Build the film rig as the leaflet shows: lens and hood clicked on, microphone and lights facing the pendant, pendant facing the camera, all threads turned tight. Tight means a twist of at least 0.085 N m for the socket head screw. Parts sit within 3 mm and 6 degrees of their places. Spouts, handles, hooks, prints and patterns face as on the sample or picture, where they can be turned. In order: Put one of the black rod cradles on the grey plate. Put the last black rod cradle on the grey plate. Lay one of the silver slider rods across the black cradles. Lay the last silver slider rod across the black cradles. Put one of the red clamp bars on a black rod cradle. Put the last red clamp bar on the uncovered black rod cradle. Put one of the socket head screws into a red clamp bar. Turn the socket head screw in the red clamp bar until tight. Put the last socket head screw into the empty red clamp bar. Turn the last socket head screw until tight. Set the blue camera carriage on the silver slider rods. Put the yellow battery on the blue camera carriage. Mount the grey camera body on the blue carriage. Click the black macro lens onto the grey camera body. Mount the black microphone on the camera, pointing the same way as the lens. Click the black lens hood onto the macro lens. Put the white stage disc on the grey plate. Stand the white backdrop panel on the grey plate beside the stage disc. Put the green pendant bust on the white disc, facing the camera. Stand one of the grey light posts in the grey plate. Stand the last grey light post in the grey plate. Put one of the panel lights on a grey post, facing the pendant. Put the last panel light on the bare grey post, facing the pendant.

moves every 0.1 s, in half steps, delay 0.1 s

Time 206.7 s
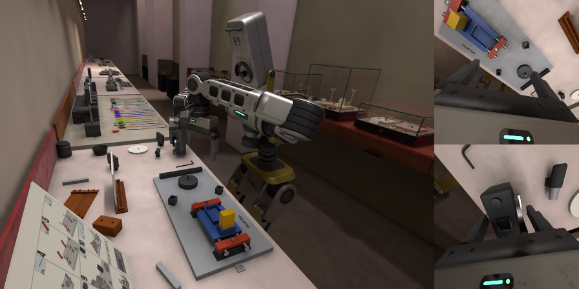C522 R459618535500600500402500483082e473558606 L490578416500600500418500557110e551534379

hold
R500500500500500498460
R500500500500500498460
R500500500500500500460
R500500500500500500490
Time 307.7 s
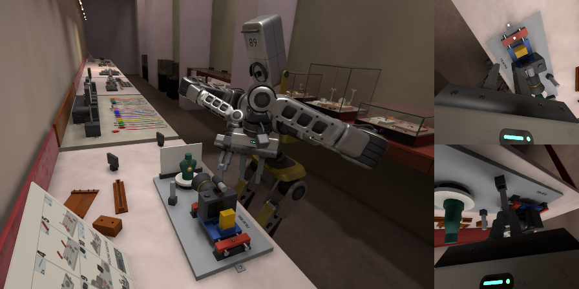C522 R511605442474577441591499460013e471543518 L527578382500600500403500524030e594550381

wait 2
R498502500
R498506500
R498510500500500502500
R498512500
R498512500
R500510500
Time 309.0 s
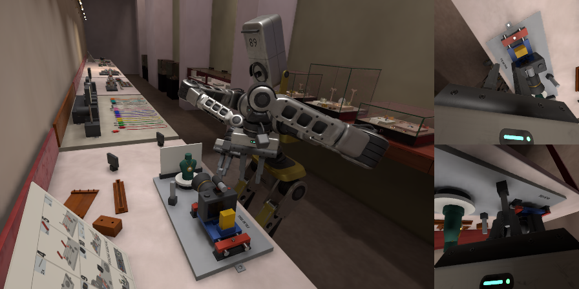C522 R511610442474576441591500460013e471546516 L527578382500600500403500524030e594550381

R500510502
R500512500
R500512500
R500510500
R500508500
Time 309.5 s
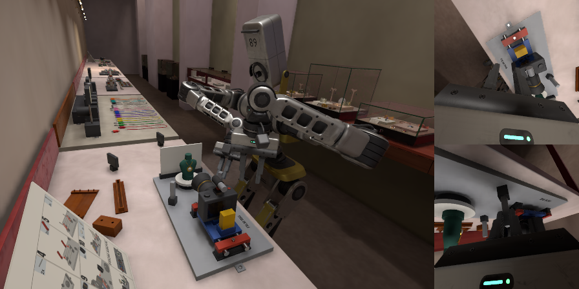C522 R511613442474576441591500460013e471548516 L527578382500600500403500524030e594550381

hold
hold
R500500500
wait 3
R500502500500500500518
hold
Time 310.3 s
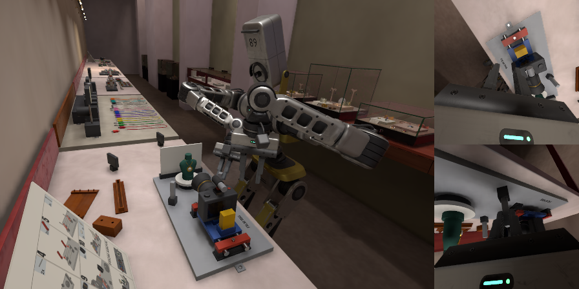C522 R511613442474576441591500459015e471548516 L527578382500600500403500524030e594550381

R502494506
R506482514
R509466524
R509452530502502500500
R495438534504514498500
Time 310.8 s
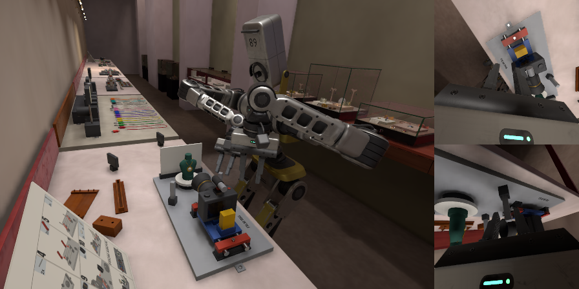C522 R512608446474576441591500459031e471545517 L527578382500600500403500524030e594550381

R475430535508528496500
R451436541514544490500
R433448544516558486500
R425462546516564484500
R425472544517566482505
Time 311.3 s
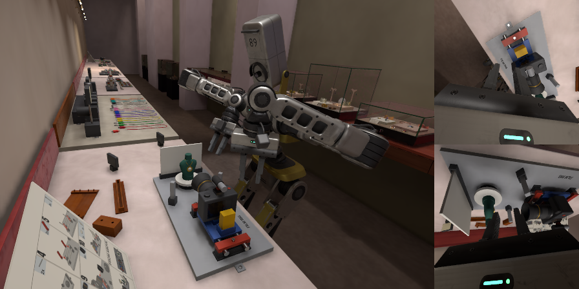C522 R499591458461585466566500425031e470534527 L527578382500600500403500524030e594550381

R425480540515566480500
R427484538511566478509
R427490538507566478500
R427492536505566478507
R429496532503566478500
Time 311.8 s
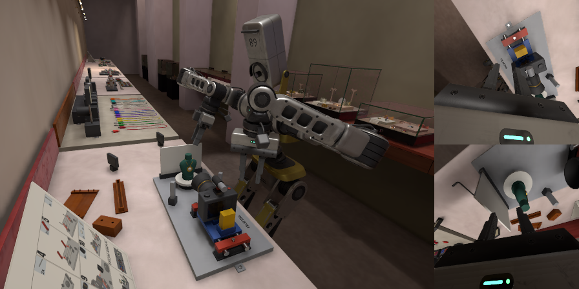C522 R479587468469595497510500400049e466535536 L527578382500600500403500524030e594550381

R429498530501566476507
R429500528497564476500
R429500528493564478506
R429502524491566480500
R427504522489566482507
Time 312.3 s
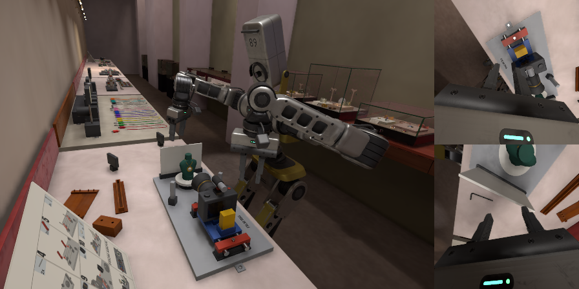C522 R460587476492600505450500413062e463540545 L527578382500600500403500524030e594550381

R427506520484564484500
R425508520482564485507e493516538
R423508518480564487500e495514536
R424510516480566489507e495516532
R422512516478566491500
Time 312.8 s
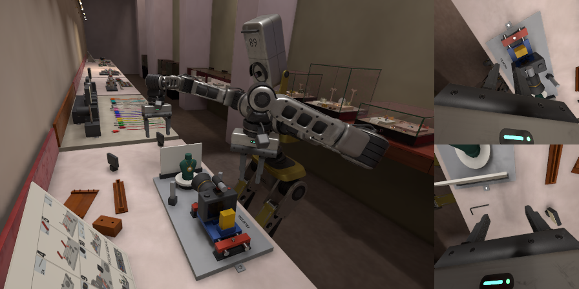C522 R440589481505599489409500458083e461545554 L527578382500600500403500524030e594550381

R420514514476564493509
R418518514476564497500
R416520514476566499500
R412524513476566503500
R410528513476564505500
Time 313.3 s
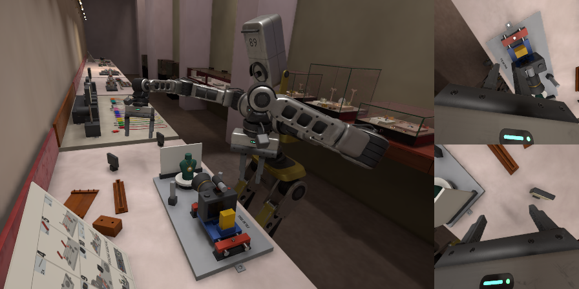C522 R419593484496595468401500513092e460550561 L527578382500600500403500524030e594550381

R412536511478562509500
R414544510482558509503
R432550502486544510500
R454552495492528508500
R476540489496512504500
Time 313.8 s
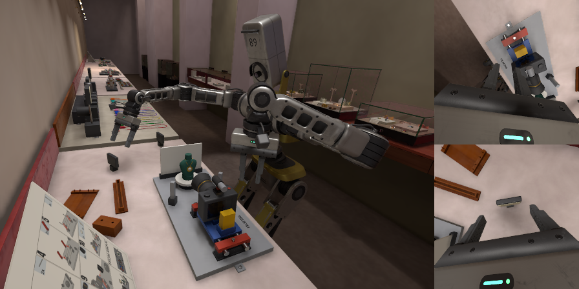C522 R397606486470587461420500560095e460558563 L527578382500600500403500524030e594550381

R488526490
R496514494
hold
hold
R500500500
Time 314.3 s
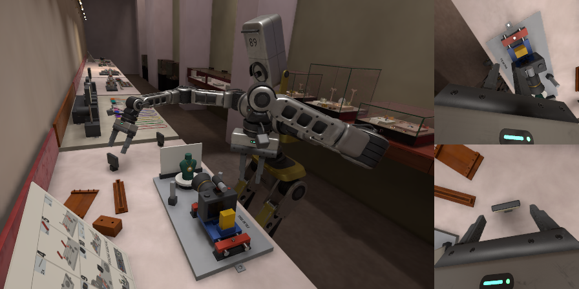C522 R395610485469587461421500561095e460560561 L527578382500600500403500524030e594550381

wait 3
R498508496
R494516492
R490526488
R488530486
R488532484
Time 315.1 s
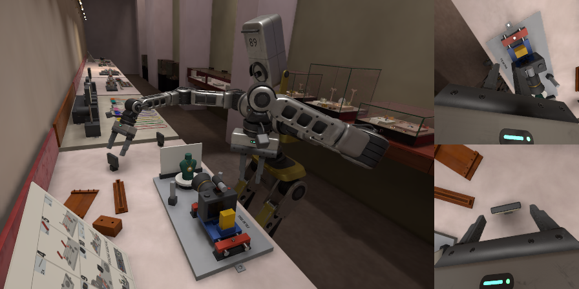C522 R394614483469587461421500561095e459562557 L527578382500600500403500524030e594550381

R488532486
R490528488
R494520492
R496510496
hold
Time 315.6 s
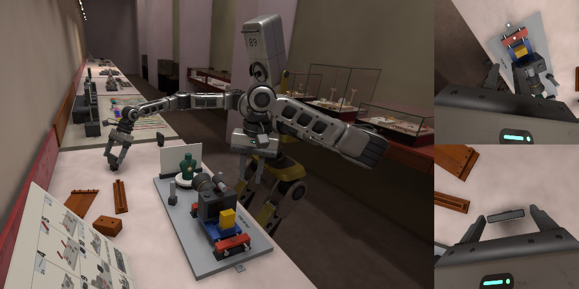C522 R392621480469587461421500561095e459566552 L527578382500600500403500524030e594550381

hold
R502500500500500500465
hold
hold
hold
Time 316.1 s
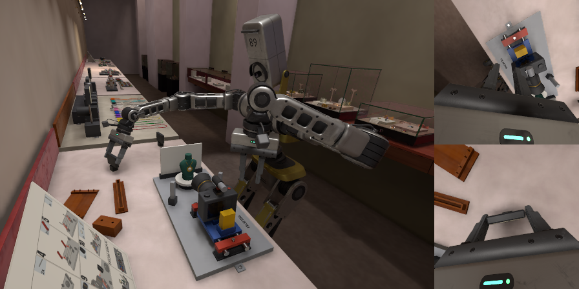C522 R392621480469587460421500561069e460566552 L527578382500600500403500524030e594550381

hold
hold
R500488500
R500476500
R504456496
R512440488500498500500
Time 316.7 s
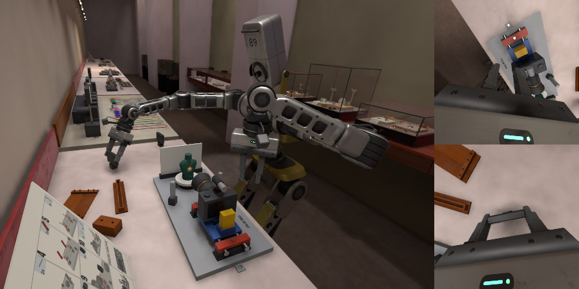C522 R392616479469586460421500561069e459563553 L527578382500600500403500524030e594550381

R531426475500494500500e500456504
R551420461500492500500
R565424450500490500500
R576436440500488500500
R584446434500486498500
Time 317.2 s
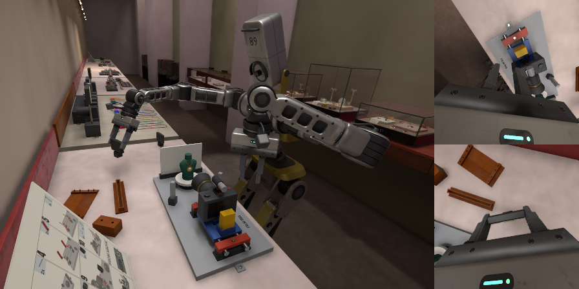C522 R406596468472586458416500555069e460552552 L527578382500600500403500524030e594549381

R588452432500486498500
R588460430500486500500
R590466429500486500500
R590472429500486500500
R592476429500486500500
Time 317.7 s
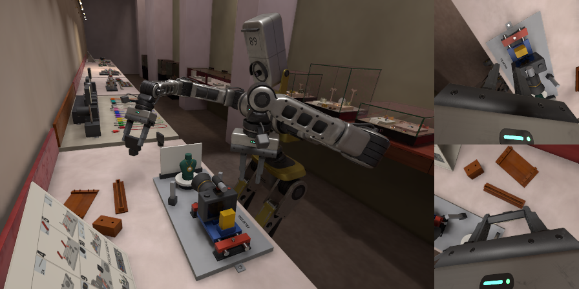C522 R430586450478587455410500544069e461546543 L527578382500600500403500524030e594549381

R592480429500486500500e516480446
R594484427500486500500e520480443
R594492427500486498500e522486439
R592498427500484498500
R588508430500486500500
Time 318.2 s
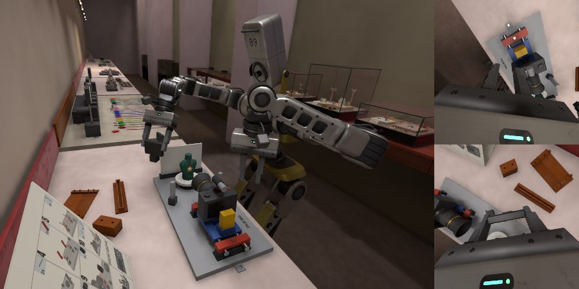C522 R453583432484587453406500533069e465542531 L527578382500600500403500524030e594550381

R580518438498488500500
R557530456498490500500
R535536475
R516534488500498500500
R506526496
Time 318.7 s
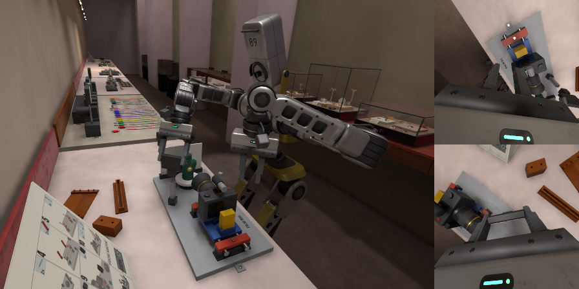C522 R469589419488587452403500524069e470544518 L527578382500600500403500524030e594550381

R500512500
hold
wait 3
R500502500
R500508500498500500500
R500512502
